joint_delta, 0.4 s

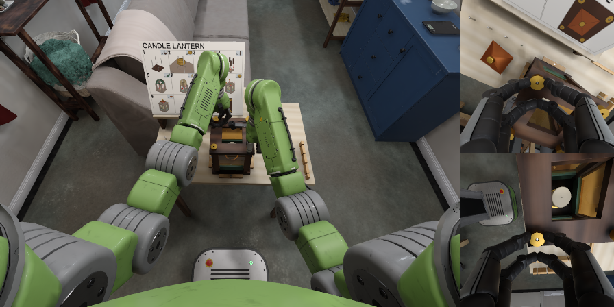R joints -15 -8 64 58 116 152 135, 496 -87 1010, -1 0 -100, 100 -6 -1, 17, tips 18 -16 146, 18 16 146, -18 5 142, -18 -6 142. L joints -16 27 43 34 133 130 -96, 614 48 1010, 1 0 -100, 42 -91 0, 18, tips 19 17 146, 18 -17 146, -18 -5 141, -18 5 141. Torso joints 816. Base. Camera 101 0 1646, 50 0 -87, 0 -100 0

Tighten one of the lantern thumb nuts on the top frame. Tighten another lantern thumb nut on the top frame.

R500500500500500501500502t500498500i500501500m500507500r500493500 L500501500500500499499485t499475488i501536480m500518489r500481488 B500500500
